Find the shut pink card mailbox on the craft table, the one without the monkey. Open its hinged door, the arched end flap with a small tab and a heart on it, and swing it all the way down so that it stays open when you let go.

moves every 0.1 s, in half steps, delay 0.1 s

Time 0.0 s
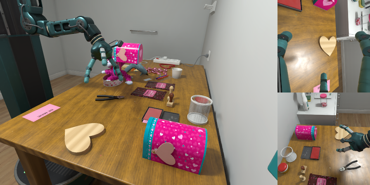C525 R466548397520567429427462444148t500416653i573542653m427542653e378504445

hold
R501498496503502497500t500506500i495497500m505497500
R504496489509506492500t500512500i490494500m510494500
R507492479513510485500t500511500i490494500m510494500
R509490473519512481500t500509500i491495500m509495500
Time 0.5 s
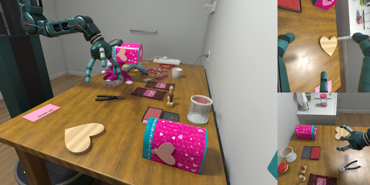C525 R467548396521570431424467444134t500425653i565538653m435538653e378504445

R509490467522516478500t500506500i491495500m509495500
R510488463523518474500t500505500i491495500m509495500
R510490463525516475500t500505500i491495500m509495500
R513490462525516475500t500507500i491495500m509495500
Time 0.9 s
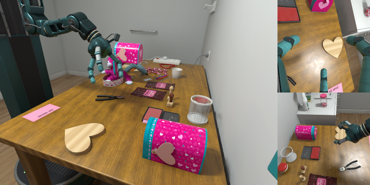C525 R469546389526576440414490450112t500433653i555531653m445532653e380504444

R513492462523518474500t500508500i491495500m509495500
R511492459523518474500t500508500i490494500m510494500
R511494459525516475500t500508500i490494500m510494500
R511494459525516475500t500508500i490494500m510494500
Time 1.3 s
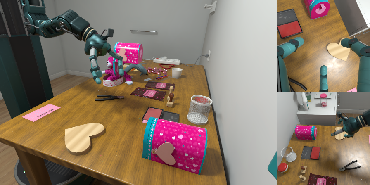C525 R472544381534580451409515462089t500442653i544525653m456525653e383504442

R511494459523518476500t500508500i490494500m510494500
R512494458523518476500t500509500i495497500m505497500
R512496456525518475500t500512500i495497500m505497500
R512498456525518475500t500512500
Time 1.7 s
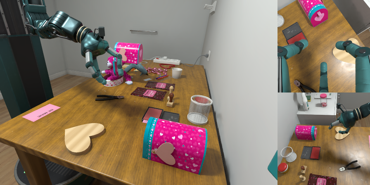C525 R475543372543581461410538479067t500453653i534520653m466520653e387504438

R512498456523516474500t500504499i493496498m507496498
R513498454523516476500t500512496i482489493m518489493
R513500454523518476500t500504499i496498499m504498499
R513500454525518475500t500502501i505503502m495503502
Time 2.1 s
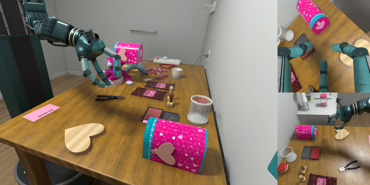C525 R478542363554579470417556498040t500466651i522513649m478513649e390503432

R514500456523516476500t500497502
R513502460520514477500
R509502467516512482500
R507502473513510487500
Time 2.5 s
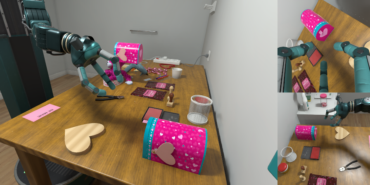C525 R481543354564573476429568517054t500464652i530518653m470518653e394501425

R506500483507506492500
R502500494503504497500
hold
hold
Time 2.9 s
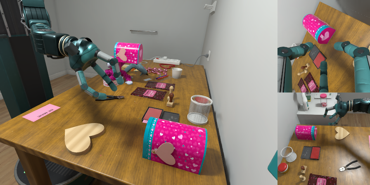C525 R482543351567571477433571524055t500464652i531518653m469518653e395500422

hold
hold
Re499508502
R500498500e497516501
Re497524503
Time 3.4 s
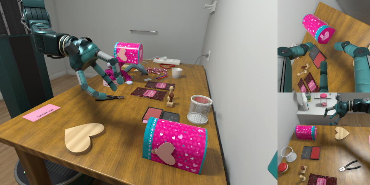C525 R482543351567571476433571523055t500464652i531518653m469518653e395501423

Re497530503
Re497536503
Re497538503
Re499540502
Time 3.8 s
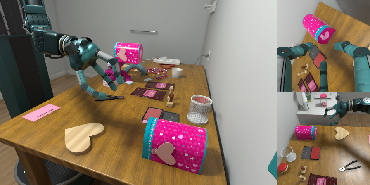C525 R482543351567571476433571523055t500464652i531518653m469518653e395507423

Re500542500
Re500542500
Re501542498
Re501538496
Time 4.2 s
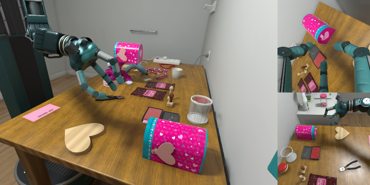C525 R482543351567571476433571524055t500464652i531518653m469518653e395515424

R500500500e501534496
Re501528496
Re501522496
R500500500
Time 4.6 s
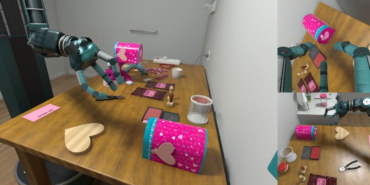C525 R482543351567571476433571524055t500464652i531518653m469518653e395523423

Re501508498
hold
hold
hold
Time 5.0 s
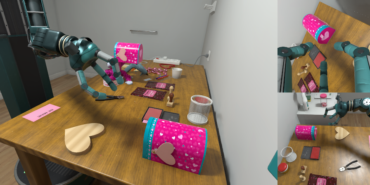C525 R482543351567571476433571523055t500464652i531518653m469518653e395525423

hold
R513514498t500505500i495497500m505497500
R529526495
R545540490501498503500t500505500i495497500m505497500
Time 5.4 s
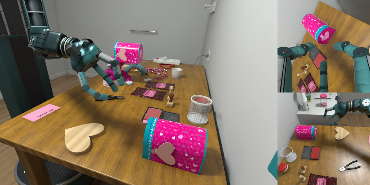C525 R483544351567571476433571524050t500467652i529517653m471517653e395525423

R557550487t500505500i495497500m505497500
R561556486t500503499i496498498m504498498
R561556486499500502500t500506498i492495497m508495497
R557550487t500501500i498499500m502499500
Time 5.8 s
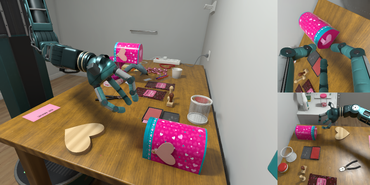C525 R495555348566572478432570523037t500472652i523513652m477513652e402522417

R548542488501500503500t500503499i496498499m504498499
R537532489t500499501i503502501m497502501
R528524490i503502501m497502501
R519516494
